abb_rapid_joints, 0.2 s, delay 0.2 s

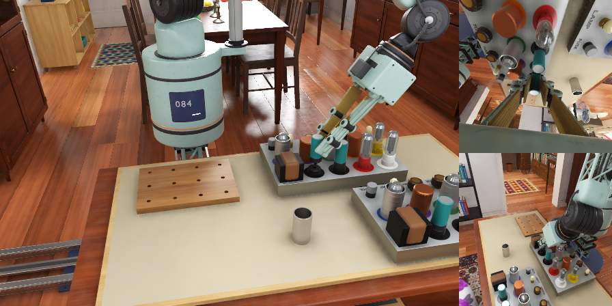R joints -38 48 98 -31 62 151, 664 303 136, -1 -59 -81, 100 -1 0, 27. Torso joints 154. Base. Camera 1453 -40 617, -85 12 -52, 16 99 -3
MoveAbsJ [-38.3,48.5,98.5,-31.4,61.6,151.2], vmax, fine, tool0;
g_MoveTo 27.3;
Set_torso [153.8];
Set_base [0.0,0.0,0.0];

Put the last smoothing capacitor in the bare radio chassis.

MoveAbsJ [-38.2,49.0,98.3,-31.5,61.7,151.2], vmax, fine, tool0;
g_MoveTo 18.0;
